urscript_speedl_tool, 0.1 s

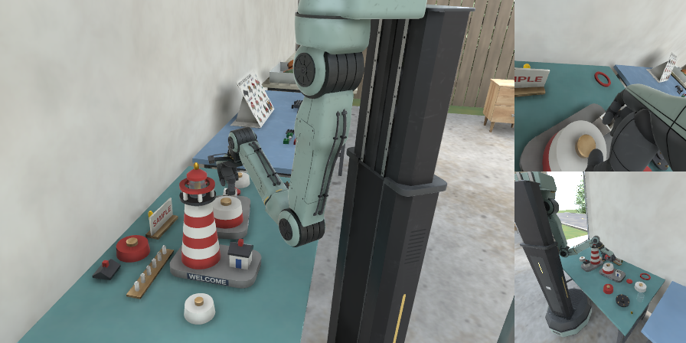R -99 661 1265, 0 100 0, -34 0 94, 30, tips 22 23 129, 22 90 131, 8 53 89, -13 48 80. Base. Camera 810, 1 42 91, 100 -1 0

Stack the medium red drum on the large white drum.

speedl(in_tool([0.000, 0.000, 0.000, 0.00, 0.00, 0.00]), a=5)
rq_move(160)
set_thumb([0.020, -0.090, 0.100])
set_index([0.010, 0.110, 0.100])
set_middle([-0.010, 0.010, 0.190])
set_ring([0.000, 0.000, 0.000])
set_base([0.000, 0.000, 0.00])
